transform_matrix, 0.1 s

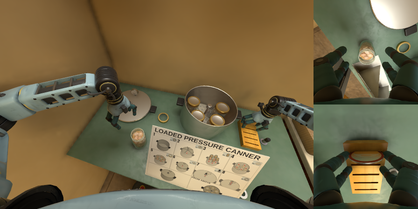R 446 -575 46, 0 0 -100, -29 -96 0, 65, tips 18 -39 131, 19 42 131, -19 39 131, -19 -39 131. L 393 149 229, 0 0 -100, 76 -65 0, 76, tips 18 47 131, 19 -46 131, -19 -46 131, -19 46 131. Base. Head 0 53. Camera 128 -1 684, 60 0 -80, 0 -100 0
right matrix: 0.959 -0.285 0.000 0.446 -0.285 -0.959 -0.003 -0.575 0.001 0.003 -1.000 0.046; gripper: 0.065; thumb: 0.018 -0.039 0.131; index: 0.019 0.042 0.131; middle: -0.019 0.039 0.131; ring: -0.019 -0.039 0.131
left matrix: 0.649 0.761 0.001 0.393 0.761 -0.649 -0.002 0.149 0.000 0.002 -1.000 0.229; gripper: 0.076; thumb: 0.018 0.047 0.131; index: 0.019 -0.046 0.131; middle: -0.019 -0.046 0.131; ring: -0.019 0.046 0.131
base: 0.000 0.000 0.000
head: 0.001 0.924

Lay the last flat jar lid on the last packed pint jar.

right gripper: 0.050; thumb: 0.018 -0.037 0.131; index: 0.019 0.039 0.131; middle: -0.019 0.035 0.131; ring: -0.019 -0.036 0.131
left matrix: 0.649 0.761 0.001 0.393 0.761 -0.649 -0.002 0.149 -0.001 0.003 -1.000 0.229; gripper: 0.077; ring: -0.019 0.047 0.131
head: -0.001 0.924
